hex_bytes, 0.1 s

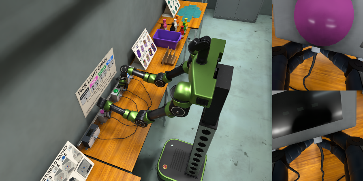R -195 1433 1379, 6 99 10, 51 -12 85, 8, tips 0 -15 144, 12 11 146, -12 10 146. L -321 1433 1066, -1 99 -11, 26 11 96, 8, tips 0 12 144, 12 -14 146, -12 -13 146. Base. Camera 1498, -4 73 69, 100 6 0

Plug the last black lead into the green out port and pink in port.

8087FE806800800800FFF800800800800800800800800800808802806800800800FFF800800800800800800800800800800800800
